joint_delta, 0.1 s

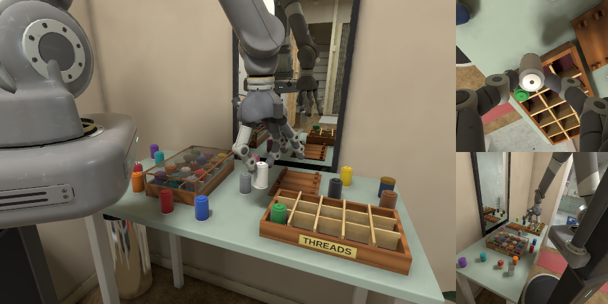R joints -51 23 -31 130 14 35 -26, 442 161 148, 4 2 -100, 94 33 5, 30, tips 0 -28 175, 30 109 170, 0 25 177, -30 108 169. Torso joints 786. Base. Camera 222 -392 375, 23 92 -32, 97 -24 -1

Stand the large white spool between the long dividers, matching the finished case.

R570527500452503530458485t500514496i500497502m500477492r500492505 B500500500
